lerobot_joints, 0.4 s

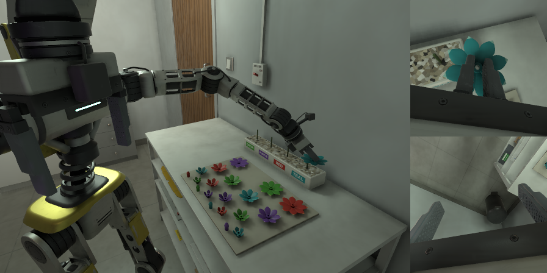R joints 145 48 -114 110 -51 97 -124, 349 -203 450, 0 0 -100, 0 100 0, 110. L joints 91 45 -122 59 -112 31 58, 665 442 156, 63 23 -74, 34 -94 0, 13. Torso joints 467. Base. Camera 583 -373 583, -37 83 -41, 92 38 -5
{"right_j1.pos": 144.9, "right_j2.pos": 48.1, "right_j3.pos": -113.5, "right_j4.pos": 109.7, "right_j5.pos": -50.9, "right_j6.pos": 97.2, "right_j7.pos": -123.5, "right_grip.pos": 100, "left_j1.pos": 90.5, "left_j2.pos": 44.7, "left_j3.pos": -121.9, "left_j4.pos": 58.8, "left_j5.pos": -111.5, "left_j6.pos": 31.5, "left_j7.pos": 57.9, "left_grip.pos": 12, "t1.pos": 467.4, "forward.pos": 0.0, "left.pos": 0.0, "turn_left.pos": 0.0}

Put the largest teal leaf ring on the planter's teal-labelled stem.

{"right_j1.pos": 144.9, "right_j2.pos": 48.2, "right_j3.pos": -113.5, "right_j4.pos": 109.7, "right_j5.pos": -50.9, "right_j6.pos": 97.2, "right_j7.pos": -123.5, "right_grip.pos": 100, "left_j1.pos": 88.6, "left_j2.pos": 48.0, "left_j3.pos": -120.1, "left_j4.pos": 55.2, "left_j5.pos": -104.8, "left_j6.pos": 27.7, "left_j7.pos": 48.0, "left_grip.pos": 8, "t1.pos": 467.4, "forward.pos": 0.1, "left.pos": -0.1, "turn_left.pos": 0.0}
